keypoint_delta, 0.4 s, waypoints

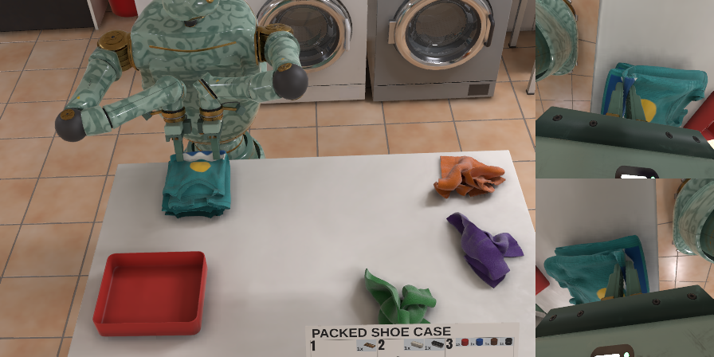R -369 1388 1507, 0 95 -30, 1 30 95, 6. L -259 1390 1508, 0 96 -29, -1 -29 -96, 8. Base. Camera 1455, -5 71 71, 100 8 0

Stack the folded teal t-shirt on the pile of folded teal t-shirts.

R495500502500506520500500508 L495499503501506517501501509 B500500500
